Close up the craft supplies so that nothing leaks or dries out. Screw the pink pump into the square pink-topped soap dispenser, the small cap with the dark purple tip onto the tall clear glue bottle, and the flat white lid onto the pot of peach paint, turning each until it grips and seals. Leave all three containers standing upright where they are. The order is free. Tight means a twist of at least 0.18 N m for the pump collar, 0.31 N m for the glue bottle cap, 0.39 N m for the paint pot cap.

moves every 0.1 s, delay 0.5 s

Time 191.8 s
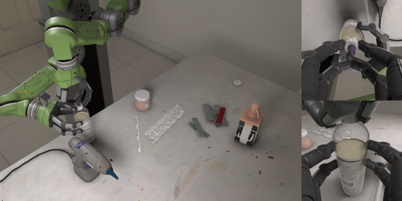C541 R442671423598518489488500401043t518471646i518530646m482530646r482470646e419645495 L440653426500600499425500434016t518516646i518483646m482495642r482505642e462615496

Lt500502500i500499500m500499500r500501500
Lt500502500i500499500m500498500r500502500
Lt500506500i500495500m500492501r500508501
Lt500507500i500493500m500487502r500513502
Lt500504500i500495500m500487503r500513503
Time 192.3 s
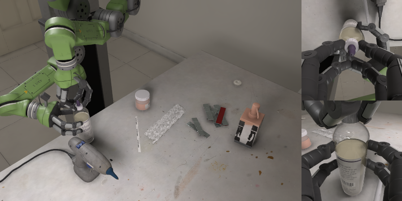C541 R442671423598518489488500401043t518471646i518530646m482530646r482470646e419645495 L440653426500600499425500434019t518517646i518482646m482493643r482506642e462615496

Li500498500m500490502r500510502
L500499501500499500500r500506502
L499499501500492500500m500497501
L498499500500483500500r500502501
L498499499500474500500
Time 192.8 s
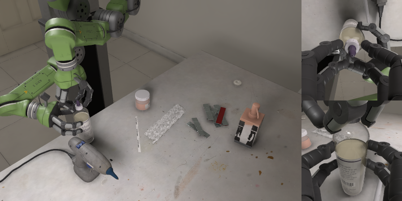C541 R442671423598518489488500401043t518471646i518530646m482530646r482470646e419645495 L440654426500600499425500434030t518523646i518477646m482486644r482514643e462615496

L498499497500466500500
L498499496500460500500
L498499496500458500500
L499499496500461500500
L500499497500467500500
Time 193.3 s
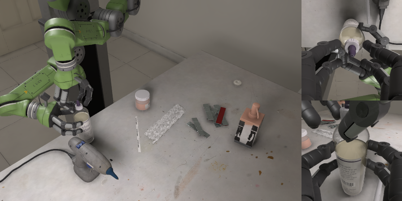C541 R442671423598518489488500401043t518471646i518530646m482530646r482470646e419645495 L439654425500600500434500425034t518525646i518475646m482476646r482524646e462614496

L500499499500475500500
L500499500500483500500
L501499500500492500500
hold
hold
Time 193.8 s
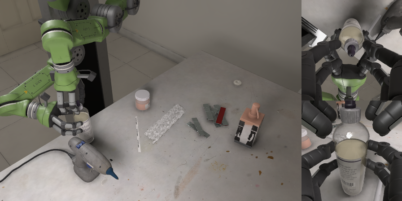C541 R442671423598518489488500401043t518471646i518530646m482530646r482470646e419645495 L438654423500600501499501400034t518525646i518475646m482475647r482525647e461609494

hold
hold
hold
L500499503
hold
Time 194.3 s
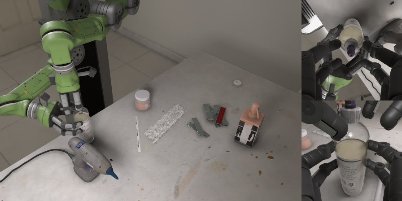C541 R442671423598518489488500401043t518471646i518530646m482530646r482470646e419645495 L438654422500600501527501404034t518525646i518475646m482475647r482525647e461606493

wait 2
L499499501499500501500
L498499501t500498500i500502500m500503500r500497500
L499499502499500500500t500496500i500504500m500505500r500495500
Li500504500m500505500
Lt500496500i500504500m500505500r500495500
Lt500496500i500504500m500505500r500495500
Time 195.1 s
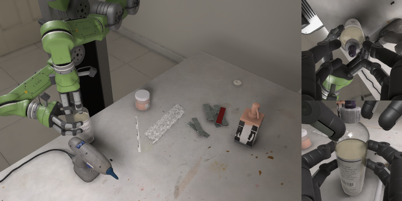C541 R442671423598518489488500401043t518471646i518530646m482530646r482470646e419645495 L438654422500600501526501404034t518525646i518475646m482475647r482525647e461607494

L500500501t500496500i500504500m500505500r500495500
Lt500501500i500504500m500505500r500495500
Li500501500m500505500r500495500
Li500499500m500505500r500495500
Li500499500m500505500r500495500
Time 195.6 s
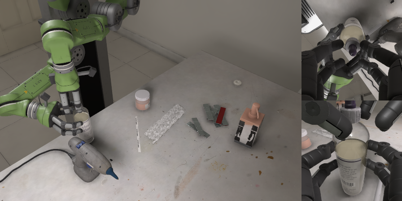C541 R442671423598518489488500401043t518471646i518530646m482530646r482470646e419645495 L438653422500600500526500404024t518520646i518480646m482481647r482519647e461607494

Lm500505500r500495500
Lm500505500r500495500
Lm500505500r500495500
Lt500495499i500508498m500507497r500493497
Lt500485495i500522491m500520489r500480489
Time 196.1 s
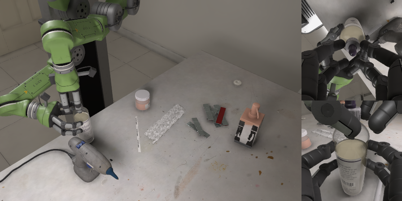C541 R442671423598518489488500401043t518471646i518530646m482530646r482470646e419645495 L438654422500600500526500404023t518520646i518481647m482489647r482512647e461607494

Lt501500500i500501500m500502499r500498499
Lt500492497i500513495m500515493r500485493
Lt500482492i500526487m500527484r500473484
Lt500476488i500533481m500534477r500466477
Lt500477489i500532482
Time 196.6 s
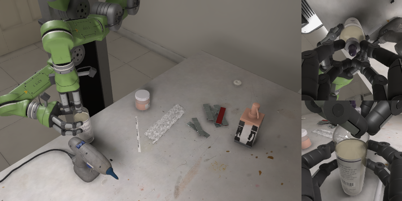C541 R442671423598518489488500401043t518471646i518530646m482530646r482470646e419645495 L438654422500600500526500404019t518518646i518484646m482495646r482506646e461607494

hold
Li500532483
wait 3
L499499503500510500500
L499499505499522500500
L500499507499531500500
Re500500498 L501499507500536500500e499511502
L501499506500534500500
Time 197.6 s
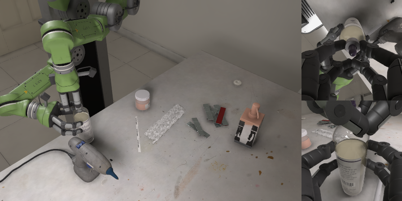C541 R442671423598518489488500401043t518471646i518530646m482530646r482470646e419645495 L438654422500600500526500404017t519517645i518484646m482495646r482505646e462607494

L501499506500530499500
L501499505500525499500t499480491i501529486m500530481r500470481
L501499504500520500500t499478490i501530484m500532479r500468479
L501499504500518500500t499477489i501531483m500533478r500467478
L501499504500518500500i501531483
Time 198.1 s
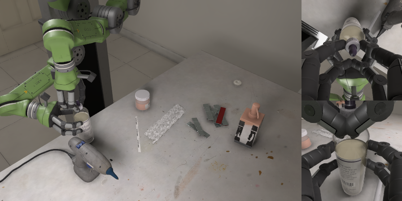C541 R442671423598518489488500401043t518471646i518530646m482530646r482470646e419645495 L438654424499600499472499404017t519517645i518485645m482495646r482505646e462612495

L501499504500519500500i501531483
Rm500468489 L501499504500519500500
L501499504500518500500
L501500504500517500500i501529484
L501500503500511500500i501529485
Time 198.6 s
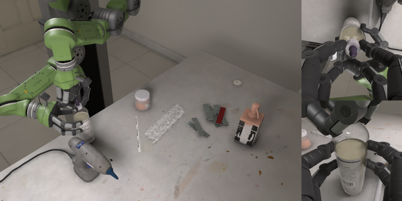C541 R441671423598518488488500401043t518471646i518529645m482530646r482470646e419645495 L439654426500600500440500420016t520517645i518485645m482495646r482505646e462614496

Ri500471489 Li502526486
Li502526486
Li502526486
L500499501500500500500i502525486
Li502525486
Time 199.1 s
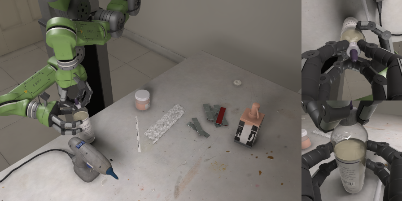C541 R441671423598517488488499401042t518469646i518528645m482529646r482469646e419645495 L440654427500600500417500444010t520515645i518489644m482495646r482505646e462616496

Li502525486
Li502525486
Lt499483492i502522489m500529482r500471482
Lt500493497i501510496m500513494r500487494
Lt500501500i500500501m500499500r500501500
Li500499500m500498500r500502500
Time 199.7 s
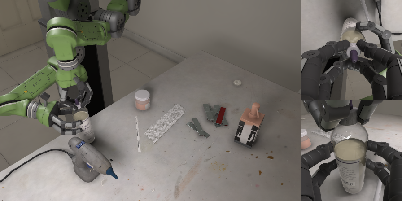C541 R441671423598517488488499401042t518470646i518528645m482529646r482469646e419645495 L440654426500600500416500446009t519514645i518489644m482495646r482505646e462616496

Lt500500499i500499499m500497499r500503499
Rt500525492i500470490m500469489r500534486 Lt500500499i500499499
Lt500503500i500497500m500495500r500505500
Lt499511501i500488501m500485501r500515501
Lt498513501i500486501m500484501r500516501
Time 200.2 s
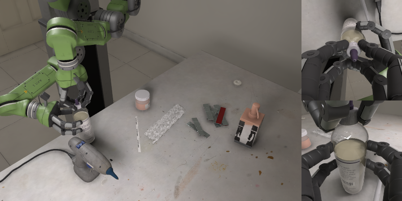C541 R441671423598517488488499401042t518470646i518528645m482529646r482469646e419645495 L440654426500600500416500446015t520518646i518487645m482493647r482507647e462616496

Lt499508501i500490501
Ri500468488m500468489 Lt500500501i500498501
L499500502500494500500t500496500r500502500
L497500502500486500500t500495500
L496500500500478500500
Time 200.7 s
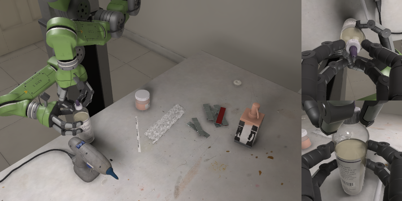C541 R442671423598517489488500401043t518471646i518529646m482530646r482470646e419645495 L440654426500600500416500446030t519525646i518479645m482484646r482517646e462616496

L496499499500471500500i500501500
L497499497500465500500
L497499496500462500500
L498499496500464500500
L498499497500469500500
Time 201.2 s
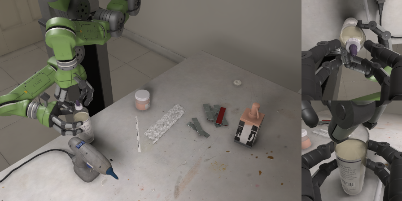C541 R442671423598518489488500401043t518471646i518529646m482530646r482470646e419645495 L439654426500600500425500434036t518526647i518474647m482475647r482525647e462615497

L499499498500477500500
L500499499499484500500
L500499500499491500500
hold
hold
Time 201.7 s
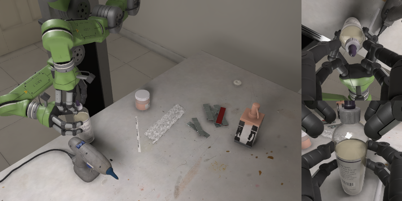C541 R442671423598518489488500401043t518471646i518529646m482530646r482470646e419645495 L438654424500600500480500402034t518525647i518475647m482475647r482525647e461610495

hold
L500499502
L499499503t500497500i500503500m500503500r500497500
Lt500495500i500505500m500505500r500495500
Lt500495500i500505500m500505500r500495500
Lt500495500i500505500m500505500r500495500
Lt500499500i500505500m500505500r500495500
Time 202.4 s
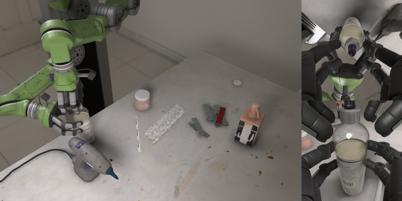C541 R442671423598518489488500401043t518471646i518529646m482530646r482470646e419645495 L438654423500600500501500400034t518525647i518475647m482475647r482525647e461609495

Li500505500m500505500r500495500
Lt500501500i500505500m500506500r500495500
Li500500499m500506500r500495500
Li500499500m500506500r500495500
Lm500506500r500494500
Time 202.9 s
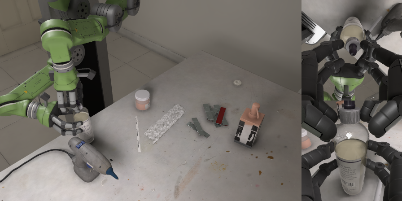C541 R442671423598518489488500401043t518471646i518529646m482530646r482470646e419645495 L437654423500600500501500400024t518520647i518480647m482480647r482520647e461609495

Lm500506500r500494500
Lm500506500r500494500
Lt500495498i500507498m500506497r500494497
Lt500485495i500520492m500518490r500482490
Lt500477490i500531484m500528481r500472481
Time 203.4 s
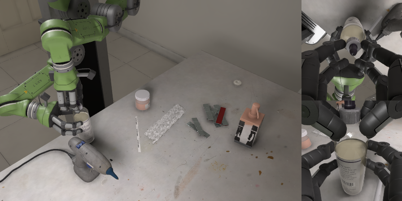C541 R442671423598518489488500401043t518471646i518529646m482530646r482470646e419645495 L437654423500600500501500400023t518521647i518482647m482489647r482512647e461609495

Lt500475488i500534481m500531478r500469479
Lt500475488m500531479
Lt500478490i500530484m500528482r500472483
Lt500485495i500521491m500519490r500481490
Lt500489497i500516494m500514494r500486494
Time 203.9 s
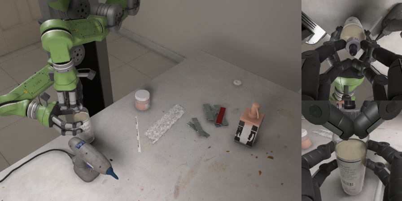C541 R442671423598518489488500401043t518471646i518529646m482530646r482470646e419645495 L437654423500600500501500400019t518519646i518484646m482495646r482506646e461609495

Lt500489496m500514493
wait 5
Lt500491496i500513495m500512494r500488494
Lt500496499i500505498m500505498r500495498
Lt500501500i500499500m500499500r500501500
Lt500501500i500499500m500499500r500501500
Lt500502500i500499500m500498500r500502500
Lt500502500i500498500m500498500r500502500
Lt500505500i500495500m500494500r500506500
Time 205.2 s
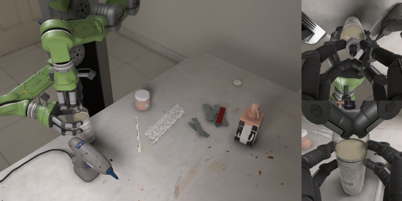C541 R442671423598518489488500401043t518471646i518529646m482530646r482470646e419645495 L437654423500600500501500400018t519519646i518485646m482495646r482506646e461609495

Lm500488500r500512500
Lt500501500i500498500m500488500r500511500
Lt500498500
Lt500496500
L499499501
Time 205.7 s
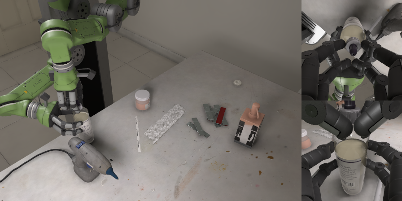C541 R442671423598518489488500401043t518471646i518529646m482530646r482470646e419645495 L437654423500600500501500400025t519522647i518482647m482492646r482509646e461609495

Lt500498500i500503500m500502500r500499500
Lt500494500i500505500m500504500r500496500
Li500505500m500504500
Lt500499500i500505500m500504501r500496501
Li500501499m500504500r500496500
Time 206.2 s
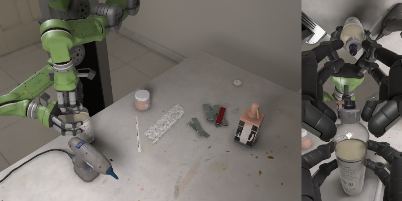C541 R442671423598518489488500401043t518471646i518529646m482530646r482470646e419645495 L437654423500600500501500400028t519522647i518479647m482479646r482521646e461609495

Li500500499m500505500r500495500
Lm500506500r500495500
Lm500505500r500495500
Lm500505500r500495500
Lm500506500r500495500
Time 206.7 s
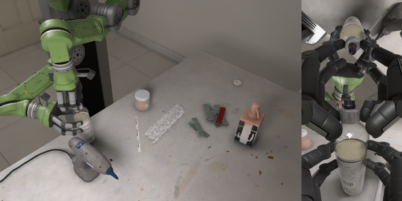C541 R442671423598518489488500401043t518471646i518529646m482530646r482470646e419645495 L437654423500600500501500400022t519520647i518482647m482484647r482517647e461609495

Lm500505500r500495500
Lt500495499i500505499m500505498r500495498
Lt500485494i500519492m500517490r500483490
Lt500477490i500530485m500528482r500472482
Lt500474488i500533482m500531479r500469479
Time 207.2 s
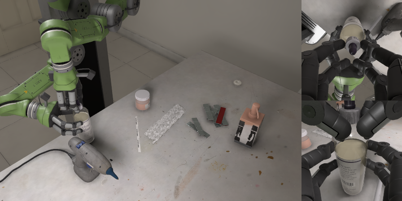C541 R442671423598518489488500401043t518471646i518529646m482530646r482470646e419645495 L437654423500600500501500400023t519520647i518482646m482491647r482509647e461609495

Lt500475488i500533482
Lt500480491i500526488m500524485r500476486
L500498502t500483493i500523490m500521488r500479489
Lt500489495i500515494m500514493r500486493
Lt500491497i500512496m500511495r500489495
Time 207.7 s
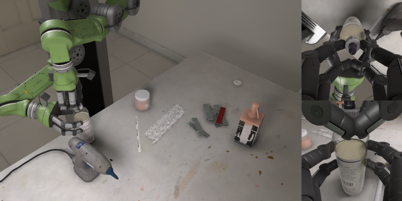C541 R442671423598518489488500401043t518471646i518529646m482530646r482470646e419645495 L437654423500600500501500400017t519518646i518484646m482495645r482505645e461609495

Lt500496499i500505499m500504498r500495498
Lt500499500i500500499m500500499r500500499
Lt500500499i500499500m500499500r500501500
Lt500501499i500499499r500501499
Lt500501500i500498500m500499500r500502500
Lt500504500i500495500m500494500r500506500
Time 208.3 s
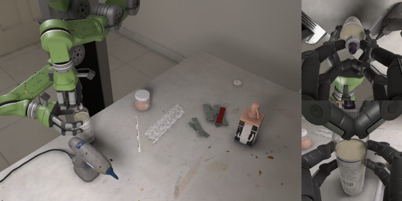C541 R442671423598518489488500401043t518471646i518529646m482530646r482470646e419645495 L437654423500600500501500400018t519518647i518484646m482495646r482506646e461609495

Lt500505500m500488501r500512501
Lt500503500m500488501r500511501
Lt500499500i500500501m500491501r500508501
Lt500497500i500501500m500495500
Lt500497500r500502500
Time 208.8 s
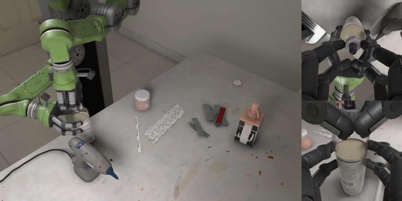C541 R442671423598518489488500401043t518471646i518529646m482530646r482470646e419645495 L437654423500600500501500400023t519521647i518482646m482493646r482508645e461609495

Lt500498500i500502500m500503500r500498500
Lt500494500i500508500m500505500r500495500
Li500510500m500505500
Lt500499500i500505500m500506500r500495500
Li500500499m500505500r500495500
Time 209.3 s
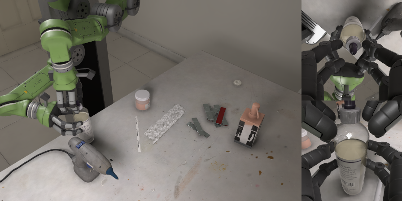C541 R442671423598518489488500401043t518471646i518529646m482530646r482470646e419645495 L437654423500600500501500400028t519522647i518478646m482479647r482521647e461609495

Lt500489496i500513495m500511496r500490496
Lt500479492i500525489m500522489r500478489
Lt500472486i500536480m500530481r500470481
L501499502t500474487i500534481m500522485r500477486
Lt500476489i500532483m500520488r500480489
